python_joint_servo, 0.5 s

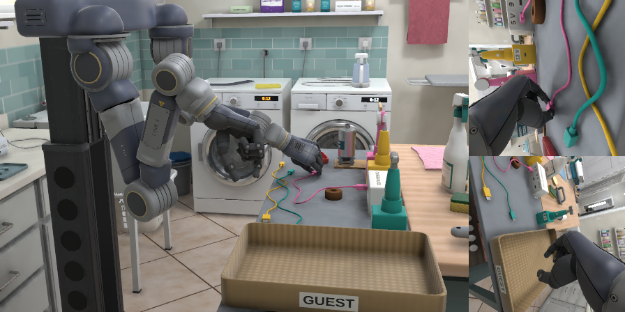R joints 6 22 17 134 19 -115 -58, 402 -268 193, 27 -33 -90, 77 64 0, 16, tips 15 25 124, 15 69 125, 6 43 74, -10 40 66, -22 39 60. L joints 95 43 -117 106 -11 -49 6, 472 349 13, 31 64 -70, -90 44 0, 1, tips 15 -35 124, 16 -60 125, 7 -44 68, -10 -40 60, -21 -40 55. Torso joints 636. Base. Camera 642 -1280 517, -24 93 -27, 97 24 -2
right.servo_j([0.109, 0.375, 0.292, 2.331, 0.323, -2.014, -1.020])
right.gripper.move(0.016)
right.move_thumb(0.015, 0.025, 0.124)
right.move_index(0.015, 0.069, 0.125)
right.move_middle(0.006, 0.043, 0.074)
right.move_ring(-0.010, 0.040, 0.066)
right.move_little(-0.022, 0.039, 0.060)
left.servo_j([1.655, 0.754, -2.051, 1.852, -0.200, -0.857, 0.096])
left.gripper.move(0.001)
left.move_thumb(0.015, -0.035, 0.124)
left.move_index(0.016, -0.060, 0.125)
left.move_middle(0.007, -0.044, 0.068)
left.move_ring(-0.010, -0.040, 0.060)
left.move_little(-0.021, -0.040, 0.055)
torso.move(0.636)
base.move(0.000, 0.000, 0.000)

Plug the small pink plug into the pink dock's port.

right.move_thumb(0.015, 0.026, 0.124)
right.move_index(0.016, 0.068, 0.125)
right.move_middle(0.006, 0.043, 0.075)
right.move_ring(-0.010, 0.040, 0.065)
right.move_little(-0.021, 0.039, 0.060)
left.servo_j([1.646, 0.930, -2.046, 1.909, -0.021, -0.723, 0.025])
left.gripper.move(0.000)
left.move_thumb(0.016, -0.047, 0.120)
left.move_index(0.018, -0.049, 0.121)
left.move_middle(0.007, -0.044, 0.063)
left.move_ring(-0.010, -0.041, 0.058)
left.move_little(-0.021, -0.041, 0.051)
